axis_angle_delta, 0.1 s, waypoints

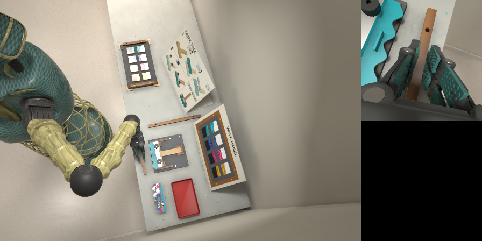R 511 -444 46, 3 -60 -80, -100 -4 0, 17. Base. Camera 552 -790 1601, 14 30 -94, 97 -24 7

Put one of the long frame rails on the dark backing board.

position: -0.1 -0.1 2.0; rotation: 0.01 -0.07 1.00 0.5; gripper: 0.9
base: 0.0 0.0 -0.1
